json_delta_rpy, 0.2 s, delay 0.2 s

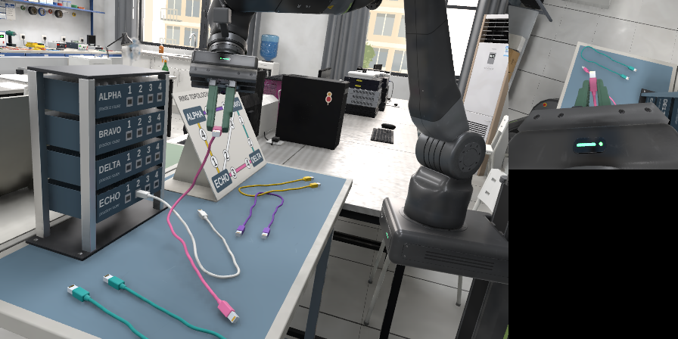R 542 410 280, -11 57 -82, 98 19 0, 13. Camera 374 1061 414, 15 -94 -29, -98 -18 11

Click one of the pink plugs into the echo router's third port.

{"arm": {"position": {"x": 11.8, "y": -17.2, "z": -5.3}, "rotation": {"roll": 0.2, "pitch": 0.3, "yaw": -14.4}, "grip": 0.00}}
